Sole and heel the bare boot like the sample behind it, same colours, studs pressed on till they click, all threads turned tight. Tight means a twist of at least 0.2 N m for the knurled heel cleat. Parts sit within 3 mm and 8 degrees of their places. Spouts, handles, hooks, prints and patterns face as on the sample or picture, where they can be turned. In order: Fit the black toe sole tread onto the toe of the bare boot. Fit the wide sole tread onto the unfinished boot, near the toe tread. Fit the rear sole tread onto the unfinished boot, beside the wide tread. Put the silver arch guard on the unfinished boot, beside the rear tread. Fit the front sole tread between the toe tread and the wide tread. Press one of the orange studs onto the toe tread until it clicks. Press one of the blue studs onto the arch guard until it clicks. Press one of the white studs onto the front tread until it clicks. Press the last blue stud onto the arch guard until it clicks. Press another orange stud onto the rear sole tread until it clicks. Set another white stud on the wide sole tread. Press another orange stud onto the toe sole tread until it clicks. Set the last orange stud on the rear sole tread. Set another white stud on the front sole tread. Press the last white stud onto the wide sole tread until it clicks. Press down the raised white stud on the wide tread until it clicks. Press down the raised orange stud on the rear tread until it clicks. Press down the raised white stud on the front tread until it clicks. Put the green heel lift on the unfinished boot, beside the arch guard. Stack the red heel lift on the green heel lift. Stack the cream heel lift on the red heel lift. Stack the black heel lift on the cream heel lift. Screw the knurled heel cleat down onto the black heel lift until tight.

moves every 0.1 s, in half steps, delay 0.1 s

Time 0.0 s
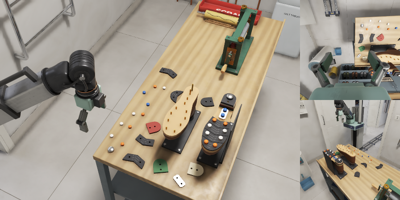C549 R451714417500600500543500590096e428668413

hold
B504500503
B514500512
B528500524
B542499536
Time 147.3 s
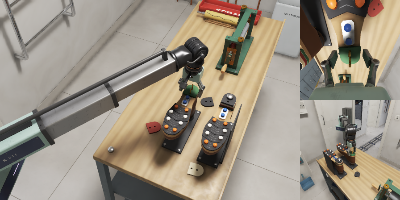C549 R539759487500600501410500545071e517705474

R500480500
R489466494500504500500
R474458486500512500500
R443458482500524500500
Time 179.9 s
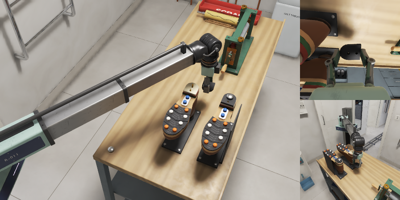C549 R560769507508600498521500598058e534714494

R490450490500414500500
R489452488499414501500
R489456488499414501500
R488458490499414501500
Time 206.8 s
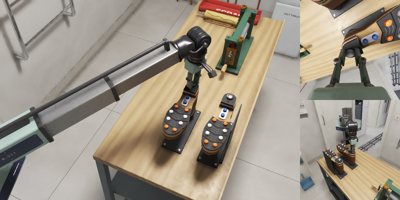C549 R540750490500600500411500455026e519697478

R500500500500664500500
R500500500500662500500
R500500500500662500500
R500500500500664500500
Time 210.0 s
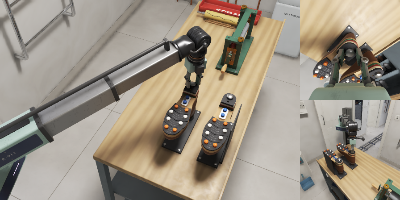C549 R540749490500600500589500545034e519697478

R500502500500336500500
R500500500500338500500
R500500500500338500500
R500500500500338500500
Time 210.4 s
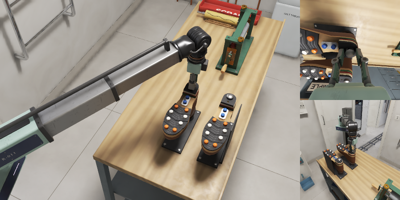C549 R540750490500600500520500598034e519697478

R500500500500336500500
R500500500500336500500
R500500500500336500500
R499500499500336500500
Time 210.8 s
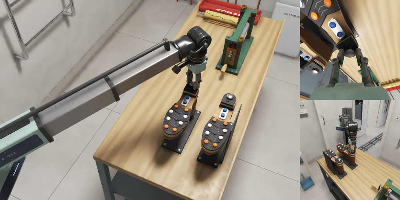C549 R540750490500600500428500569034e520697478

R500500500501336499500
R500500500501338499500
R500500500501338499500
R500500500500338500500
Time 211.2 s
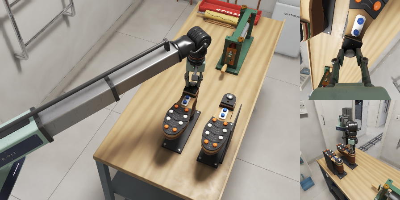C549 R540750490500600500401500486034e519697478

R500500500500336500500
R500500500500336500500
R500500500500336500500
R500500500500336500500
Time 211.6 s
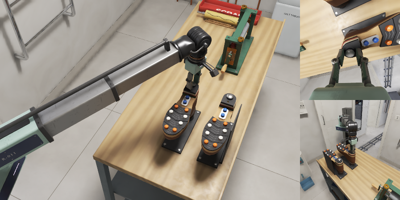C549 R540750490499600500440500420034e520697478

R500500500501346499500
R500500500501386499500
hold
hold
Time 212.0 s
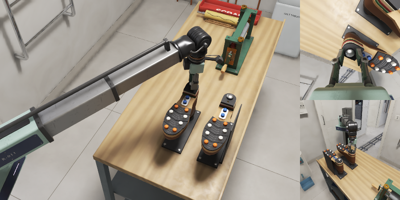C549 R540750490500600500519500402034e519697478

hold
hold
hold
R500500500500550500487
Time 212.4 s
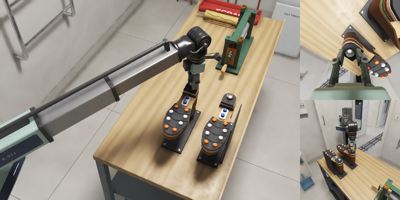C549 R540750490500600501530501405034e519697478

R500500500500600500500
R500500500499640501500
R500500500499656501500
R500500500499660501500
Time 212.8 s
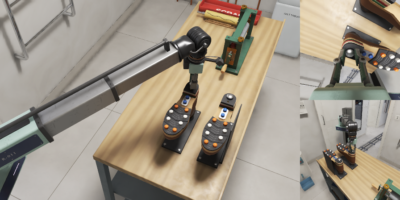C549 R540750490500600500479500402026e519697478

R500500500500662500500
R500500500500664500500
R500500500500664500500
R500500500499664501500
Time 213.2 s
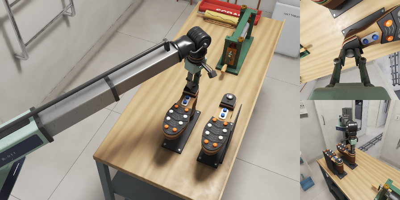C549 R540750490500600500416500445026e519697478

R500500500499664501500
R500500500499664501500
R500500500500662500500
R500500500500662500500
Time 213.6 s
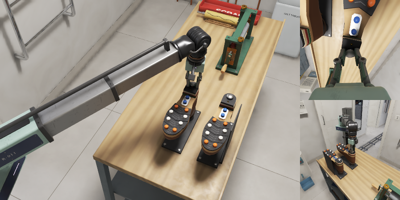C549 R540750490500600500405500532026e519697478

R500500500500662500500
R500500500500664500500
R500498500500664500500
R500498500500664500500
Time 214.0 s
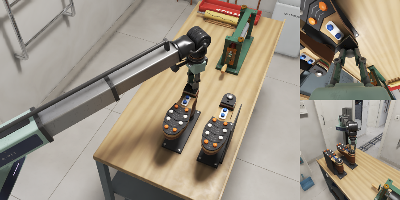C549 R540750490500600500476500597026e519697478

R500498500500664500500
R500498500500664500500
R500498500500664500500
R500498500500664500500
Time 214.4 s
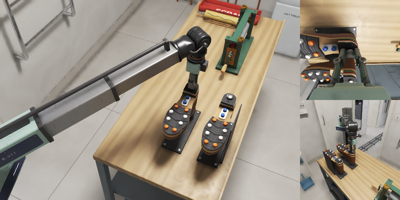C549 R540750490500600500561500579026e519697478

R500498500500662500500
R500498500500662500500
R500498500500662500500
R500498500500664500500
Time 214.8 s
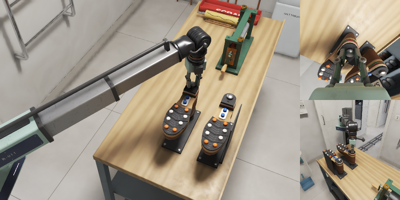C549 R540750490500600500599500513026e519697478

R500498500500656500500
R500498500500614500500
R500498500500566500500
hold
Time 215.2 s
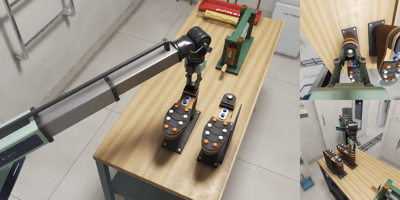C549 R540750490500600500576500435026e519697478

hold
hold
hold
R500498500500452500510
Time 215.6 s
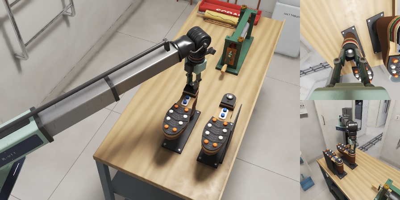C549 R540750490500600500568500426026e519697478

R500498500500406500508
R500498500500368500500
R500498500500354500500
R500500500500348500500
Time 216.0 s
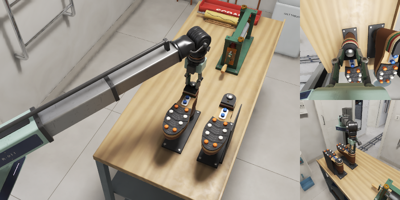C549 R540749490500600500594500466034e519697478

R500500500500346500500
R499500499500346500500
R499500499500348500500
R500500500500348500500
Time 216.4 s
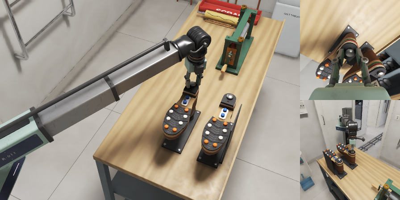C549 R540749490500600500588500548034e519697478

R500500500500348500500
R500500500500346500500
R500500500500346500500
R500500500500346500500
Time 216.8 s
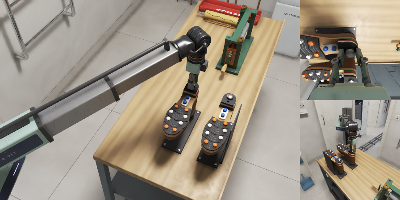C549 R540749490500600500523500597034e519697478

R500500500500346500500
R500500500500348500500
R500500500500348500500
R500500500500348500500
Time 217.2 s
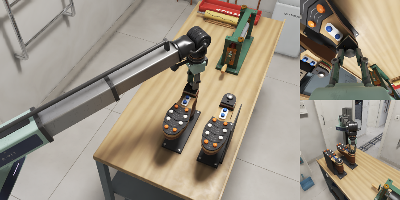C549 R540749490500600500451500587034e519697478

R500500500500346500500
R500500500500346500500
R500500500500346500500
R500500500500346500500
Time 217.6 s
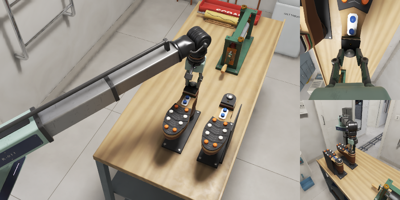C549 R540749490500600500401500511034e519697478

R500500500500348500500
R500500500500348500500
R500500500501354499500
R500500500501394499500
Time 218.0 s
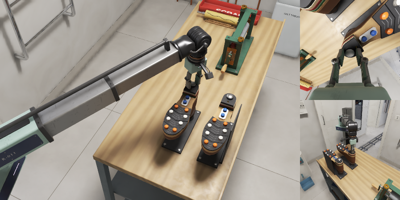C549 R540749490499600500419500442034e519697478

R500500500500438500500
hold
hold
hold
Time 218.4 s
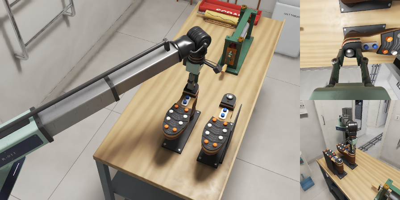C549 R540749490500600500454500411034e519697478

hold
R500500500500548500487
R500500500500594500500
R500500500500634500500
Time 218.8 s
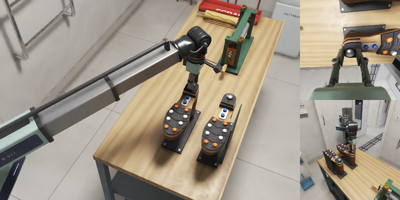C549 R540749490500600500445500416034e519697478

R500500500500648500500
R500500500500652500500
R500500500500652500500
R500500500500652500500
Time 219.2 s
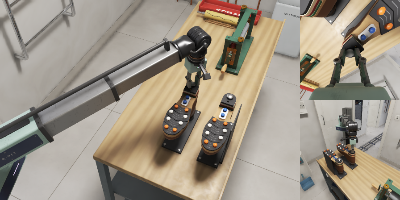C549 R540750490500600500404500471026e519697478

R500500500500654500500
R500500500500654500500
R500500500500654500500
R500500500500654500500
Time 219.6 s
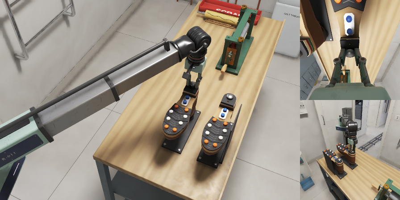C549 R540750490500600500414500552026e519697478

R500500500500654500500
R500500500500654500500
R500500500500654500500
R500500500500652500500
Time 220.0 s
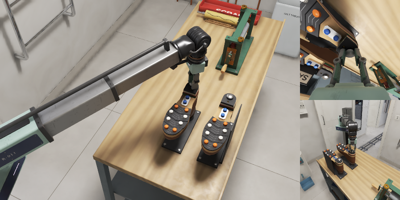C549 R540750490500600500482500598026e519697478

R500500500500652500500
R500500500500654500500
R500500500500654500500
R500500500501654501500
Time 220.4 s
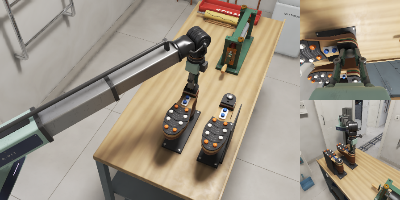C549 R540750490500600500561500579026e519697478

R500500500501654501500
R501500499500654500500
R500500500500650500500
R500500500500466500500
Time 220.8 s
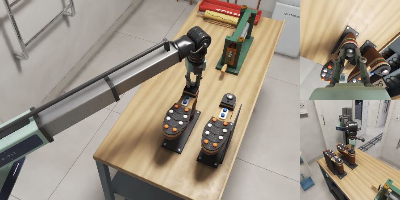C549 R540750490500600500600500496026e519697478

hold
hold
hold
hold
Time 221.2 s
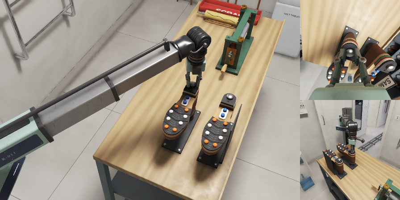C549 R540750490500600500599500515025e519697478

R500500500500504500490
R500500500500520500500
R500500500500530500500
R500500500500534500500
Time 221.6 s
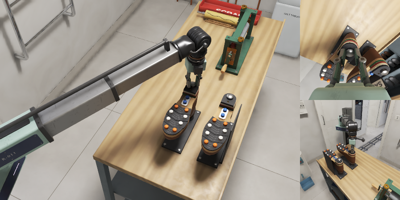C549 R540750490500600500598500517025e519697478

R500500500500534500500
R500500500500536500500
R500500500500536500500
R500500500500534500500
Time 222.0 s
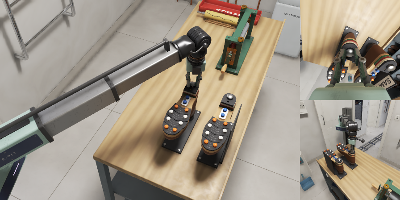C549 R540750490500600500600500499025e519697478

R500500500500524500500
hold
hold
hold
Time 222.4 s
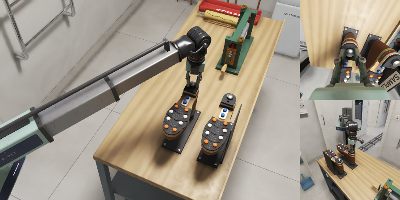C549 R540750490500600500599500485024e519697478

hold
R500500500500502500521
hold
hold
hold
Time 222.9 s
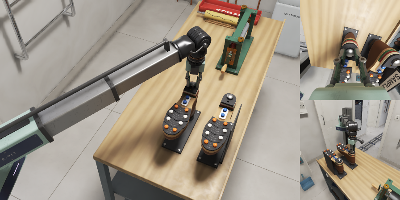C549 R540750490500600500599500484032e519697478

hold
hold
R500494500
R500482500
R496466498
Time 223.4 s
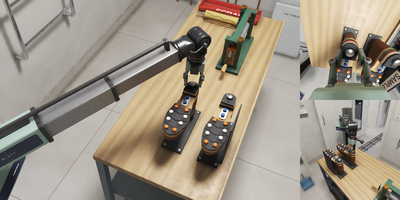C549 R540749490500600500599500483046e519696478

R490450495
R474434486
R451420471
R429412459
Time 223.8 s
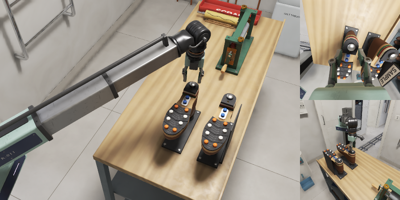C549 R538741489500600500599500483046e518691477

R415408450
R418416453
R429430459
R451450471
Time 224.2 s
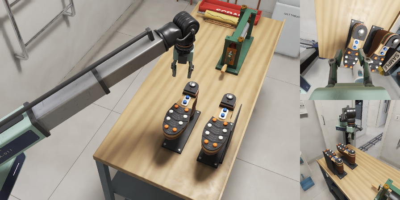C549 R526727482500600500599500483046e506678470

R471474483
hold
hold
R500500500
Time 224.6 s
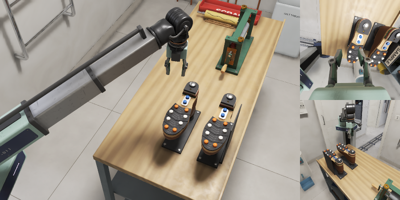C549 R521722479500600500599500483046e500673467

hold
hold
hold
hold
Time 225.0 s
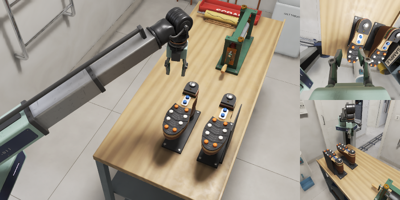C549 R521722479500600500599500483046e500673467

hold
hold
hold
hold
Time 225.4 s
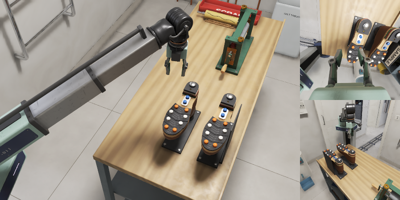C549 R521722479500600500599500483046e500673467

done
